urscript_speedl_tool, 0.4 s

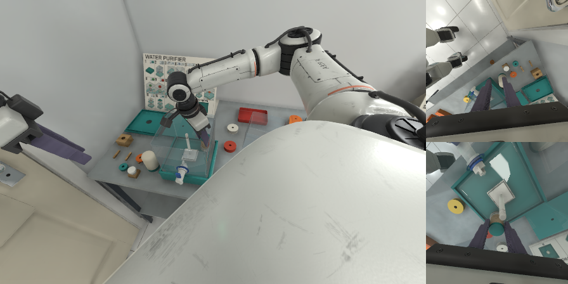R -37 459 420, 21 97 15, -58 -1 82, 41. L -334 310 231, 17 97 20, -77 0 64, 30. Base. Head -49 49. Camera 570, 0 75 66, 100 0 0

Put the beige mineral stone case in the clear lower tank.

speedl(in_tool([0.005, 0.003, 0.017, 0.00, 0.00, 0.00]), a=5) # right
rq_move(154) # right
speedl(in_tool([0.000, 0.000, 0.000, 0.00, 0.00, 0.00]), a=5) # left
rq_move(195) # left
set_base([0.000, 0.000, 0.000])
set_head([0.00, 0.00])
